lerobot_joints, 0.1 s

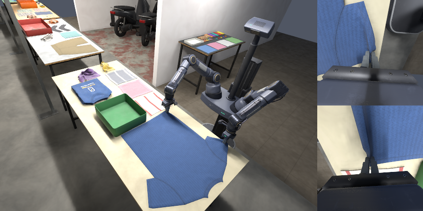R joints 10 50 12 73 -34 60 -74, 581 -251 45, 0 0 -100, 100 -2 0, 5. L joints 14 35 11 103 -37 47 -70, 465 258 45, 0 0 -100, -100 2 0, 6. Torso joints 485. Base. Camera 1428 502 1045, -54 -55 -64, -76 65 8
{"right_j1.pos": 10.4, "right_j2.pos": 50.2, "right_j3.pos": 11.5, "right_j4.pos": 73.3, "right_j5.pos": -33.8, "right_j6.pos": 60.5, "right_j7.pos": -74.2, "right_grip.pos": 4, "left_j1.pos": 14.0, "left_j2.pos": 34.9, "left_j3.pos": 10.7, "left_j4.pos": 102.5, "left_j5.pos": -36.8, "left_j6.pos": 47.2, "left_j7.pos": -69.8, "left_grip.pos": 5, "t1.pos": 485.2, "forward.pos": 0.0, "left.pos": 0.0, "turn_left.pos": 0.0}

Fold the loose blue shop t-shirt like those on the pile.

{"right_j1.pos": 10.6, "right_j2.pos": 48.5, "right_j3.pos": 11.4, "right_j4.pos": 76.6, "right_j5.pos": -33.9, "right_j6.pos": 59.0, "right_j7.pos": -73.3, "right_grip.pos": 0, "left_j1.pos": 14.1, "left_j2.pos": 33.5, "left_j3.pos": 10.5, "left_j4.pos": 105.0, "left_j5.pos": -37.1, "left_j6.pos": 46.1, "left_j7.pos": -69.3, "left_grip.pos": 6, "t1.pos": 485.2, "forward.pos": 0.0, "left.pos": 0.1, "turn_left.pos": 0.0}
